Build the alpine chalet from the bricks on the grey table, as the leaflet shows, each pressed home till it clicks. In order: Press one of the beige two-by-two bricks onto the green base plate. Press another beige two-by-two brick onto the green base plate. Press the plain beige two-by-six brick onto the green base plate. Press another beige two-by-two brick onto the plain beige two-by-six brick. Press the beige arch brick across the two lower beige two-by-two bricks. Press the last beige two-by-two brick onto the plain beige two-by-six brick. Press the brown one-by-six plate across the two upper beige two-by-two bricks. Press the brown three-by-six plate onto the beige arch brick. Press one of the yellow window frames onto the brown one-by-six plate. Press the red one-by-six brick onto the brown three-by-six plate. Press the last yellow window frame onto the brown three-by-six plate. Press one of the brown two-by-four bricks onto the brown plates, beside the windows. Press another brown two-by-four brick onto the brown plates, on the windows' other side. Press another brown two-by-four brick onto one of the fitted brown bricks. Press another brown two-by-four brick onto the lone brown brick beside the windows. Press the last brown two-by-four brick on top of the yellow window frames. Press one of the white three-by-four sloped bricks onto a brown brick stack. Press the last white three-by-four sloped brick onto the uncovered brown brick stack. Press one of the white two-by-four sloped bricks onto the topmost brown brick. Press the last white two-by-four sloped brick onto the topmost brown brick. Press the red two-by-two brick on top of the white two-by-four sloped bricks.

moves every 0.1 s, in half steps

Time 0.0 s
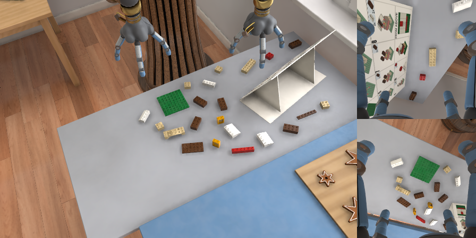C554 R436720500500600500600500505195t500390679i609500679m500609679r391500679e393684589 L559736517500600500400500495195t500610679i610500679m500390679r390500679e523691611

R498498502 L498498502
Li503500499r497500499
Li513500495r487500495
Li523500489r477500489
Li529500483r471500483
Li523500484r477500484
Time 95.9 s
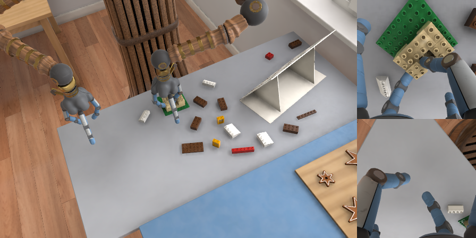C554 R367766453500600500592500538041t500470679i646500657m500530679r354500657e286659508 L456784484499600500593501538025t500522678i615500677m500477677r384500677e552688517

L502518502
L502520502
L502520502
hold
L502514502
L502510502
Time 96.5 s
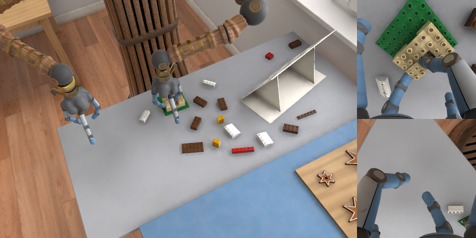C554 R367766453500600500592500538041t500470679i646500657m500530679r354500657e286659508 L456785484499600500593501538025t500522678i615500677m500477677r384500677e552688517

L502506502
L502502504
hold
hold
L502496502
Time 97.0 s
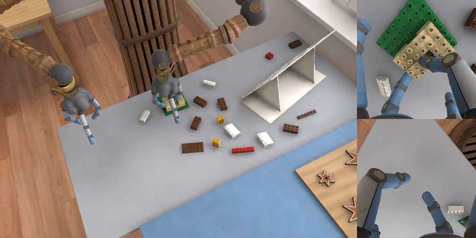C554 R367766453500600500592500538041t500470679i646500657m500530679r354500657e286659508 L456784484499600500593501538026t500522678i615500677m500477677r384500677e552689517

L502490502
hold
L500496502
hold
hold
L500502502
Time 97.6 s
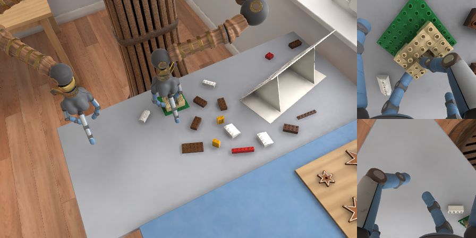C554 R367766453500600500592500538041t500470679i646500657m500530679r354500657e286659508 L456783484499600500593501538026t500522678i615500677m500477678r384500677e552688517

L500504502
L500506502
L500508502
L500510502e494498496
L502514504
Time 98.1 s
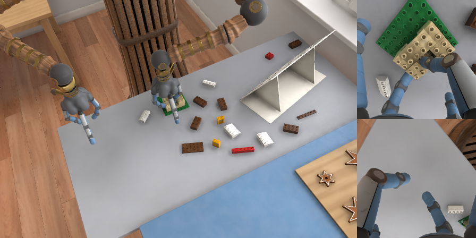C554 R367766453500600500592500538041t500470679i646500657m500530679r354500657e286659508 L455785484499600500593501538025t500522678i615500677m500477678r384500677e552688516

L502518504
L500522502
L500522502
L500520502
L500516502
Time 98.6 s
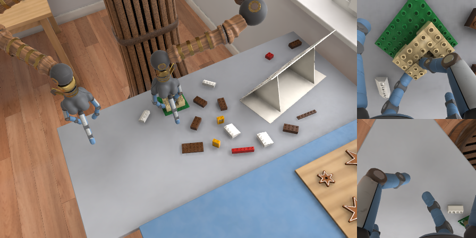C554 R367766453500600500592500538041t500470679i646500657m500530679r354500657e286659508 L456785484500600501593500538025t500520677i615500677m500475678r384500677e551688516

L500510502
L500506504
L500504504
L500502504
hold
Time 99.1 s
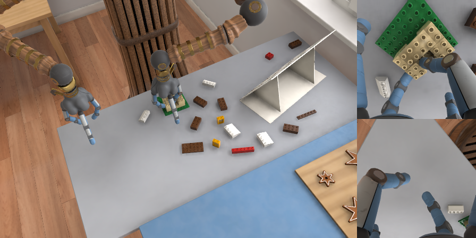C554 R367766453500600500592500538041t500470679i646500657m500530679r354500657e286659508 L455785484499600501593500538026t500521677i615500677m500475678r384500677e551688516

hold
Lt500493497m500511495
Lt500501500m500501500
Lm500499500
Lt500502500m500499500
Lt500502500m500498499
Lt500503500m500498499
L500502502t500505501m500496500
Lt500506501m500497500
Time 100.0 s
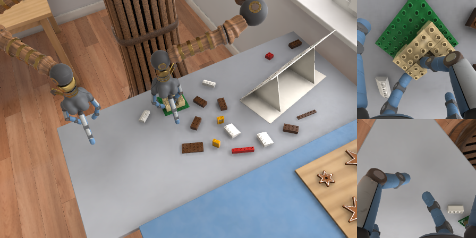C554 R367766453500600500592500538041t500470679i646500657m500530679r354500657e286659508 L455785484499600500593501538033t500523676i615500677m500471678r384500677e551688516

Lm500499500
Lt500505502
Lt500505502
hold
L502500504
Lt500504502
L502498502i504500498r496500498
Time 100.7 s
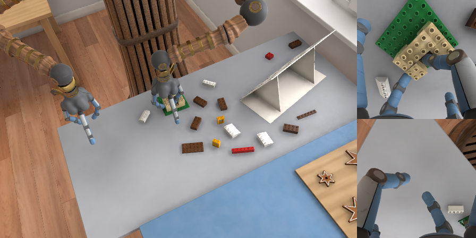C554 R367766453500600500592500538041t500470679i646500657m500530679r354500657e286659508 L455785484499600501593501538040t500530678i615500677m500470678r384500677e552688516

Li516500492m500500501r483500491
L500488502i521500489r480500488
L500478502i519500488r480500487
L502472502i513500490m500499500r486500490
L502472502i510500492r490500492
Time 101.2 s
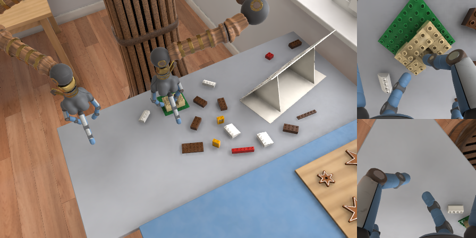C554 R367766453500600500592500538041t500470679i646500657m500530679r354500657e286659508 L456781484499600500593501538041t500530678i640500663m500470679r358500661e553687516

L500478504i507500494
Lr497500497
Li501500499
Li504500496
hold
L500496502t500496500i503500497m500505500
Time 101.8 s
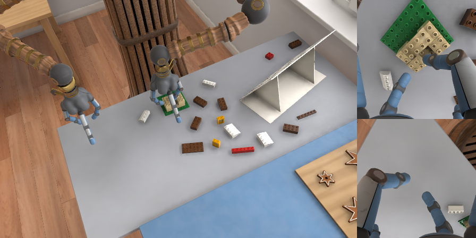C554 R367766453500600500592500538041t500470679i646500657m500530679r354500657e286659508 L455779484499600500593501538041t500530678i643500660m500469679r355500658e553686516

L500492500500500498500
L500492500t500496500m500505500
Lt500496501m500505500
L502498502t500496500m500505500
L502498502t500495500m500505500
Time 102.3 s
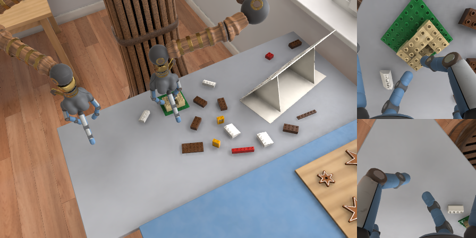C554 R367766453500600500592500538041t500470679i646500657m500530679r354500657e286659508 L455778484500600501593500538028t500524679i642500661m500476679r355500658e552685515

Lt500495500m500506500
Lt500495500m500506500
Lt500495500m500506500
Lt500495500m500506500
Lt500495500m500506499
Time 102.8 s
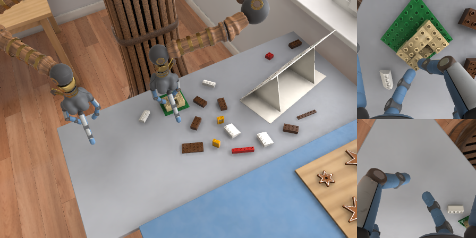C554 R367766453500600500592500538041t500470679i646500657m500530679r354500657e286659508 L455777484500600501593500538012t500516679i642500661m500484680r355500658e552685515

Lt500495500m500506499
Lt500495500m500506500
Lt500495500m500505500
Lt500495500m500505500
Lt500493496i502500498m500511494r502500501
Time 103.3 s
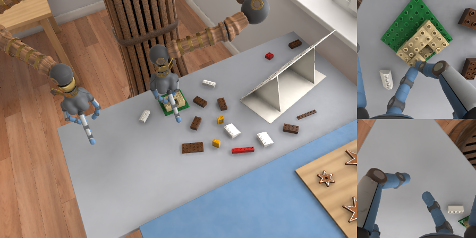C554 R367766453500600500592500538041t500470679i646500657m500530679r354500657e286659508 L455777484500600501593500538000t500509680i642500661m500491680r355500658e552685515

Lt500483489i499500501m500526483r507500505
Lt500482489i494500505m500527482r508500506
L500500502t500486492i489500508m500520487r508500506
L500506502t500493496m500511493r508500506
L502512502498500500500t500499498i492500506m500504497r508500505
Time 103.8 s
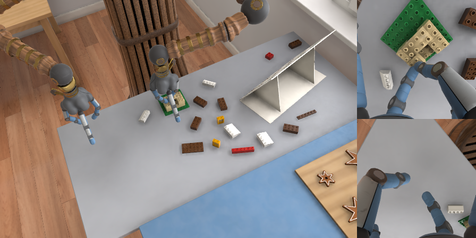C554 R367766453500600500592500538041t500470679i646500657m500530679r354500657e286659508 L455778484500600501593500538000t500507679i632500669m500493679r365500665e552685515

L502516504i496500503m500504497r507500505
L500518504i499500500m500504497e494504498
L500520502t500489494i506500496m500515490r502500502
L502522502t500479486i506500496m500530478
L502528504t500471479i499500500m500540466r505500503
